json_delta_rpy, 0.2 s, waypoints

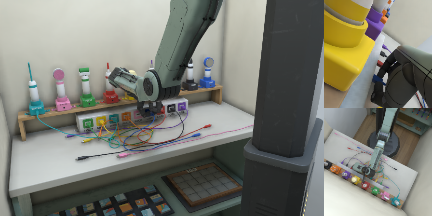R 516 -373 35, -4 -14 -99, -56 -82 14, 2, tips 21 42 127, 24 71 130, 8 54 76, -14 52 68. Base. Camera -204 632 533, 52 -78 -35, -84 -55 -2

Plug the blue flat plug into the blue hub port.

{"arm": {"position": {"x": 6.6, "y": -1.4, "z": 0.1}, "rotation": {"roll": -2.4, "pitch": 1.2, "yaw": 0.5}, "grip": 0.00, "thumb": {"thumb_x": 6.0, "thumb_y": 20.9, "thumb_z": -9.8}, "index": {"index_x": 5.1, "index_y": -23.6, "index_z": -15.3}, "middle": {"middle_x": 0.0, "middle_y": 0.0, "middle_z": 0.1}, "ring": {"ring_x": 0.0, "ring_y": 0.0, "ring_z": 0.1}}}
